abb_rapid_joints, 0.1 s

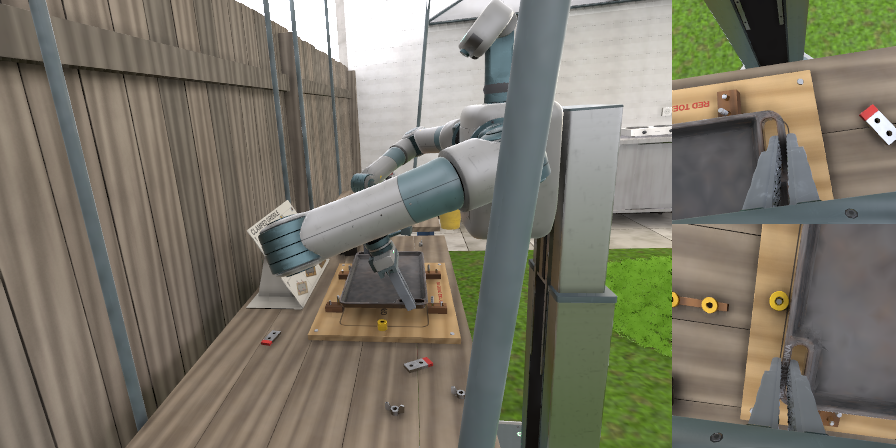R joints 82 72 -107 127 -107 72 -122, 425 -386 861, -1 0 -100, 0 100 0, 8. L joints 74 18 -104 128 88 -76 109, 270 20 864, -40 -1 -92, -1 100 0, 8. Torso joints 751. Base. Camera 253 1014 1372, 19 -94 -27, -98 -18 -8
T_ROB_R: MoveAbsJ [81.7,72.3,-106.6,127.4,-107.4,72.4,-122.1], vmax, fine, tool0;
T_ROB_R: g_MoveTo 8.3;
T_ROB_L: MoveAbsJ [74.2,18.3,-103.8,128.1,88.4,-76.2,109.3], vmax, fine, tool0;
T_ROB_L: g_MoveTo 8.3;
Set_torso [751.0];
Set_base [0.0,0.0,0.0];

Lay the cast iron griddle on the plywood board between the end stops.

T_ROB_R: MoveAbsJ [81.3,72.1,-106.7,127.7,-108.2,72.5,-121.6], vmax, fine, tool0;
T_ROB_R: g_MoveTo 0.0;
T_ROB_L: MoveAbsJ [73.8,18.4,-103.9,127.6,88.5,-76.1,108.8], vmax, fine, tool0;
T_ROB_L: g_MoveTo 0.0;
Set_torso [752.2];
Set_base [0.0,-0.1,0.0];
